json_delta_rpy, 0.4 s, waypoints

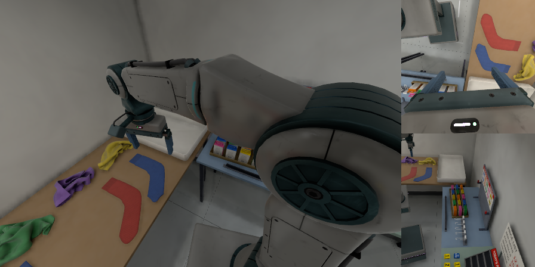R 277 381 470, 0 0 -100, 0 100 0, 110. Base. Camera 4 167 817, 72 14 -68, 20 -98 0

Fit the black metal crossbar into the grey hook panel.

{"arm": {"position": {"x": 0.9, "y": 0.1, "z": -0.2}, "rotation": {"roll": 0.0, "pitch": 0.1, "yaw": 0.0}}, "base": {"forward": 104.9, "left": -0.1, "turn_left": -0.1}}
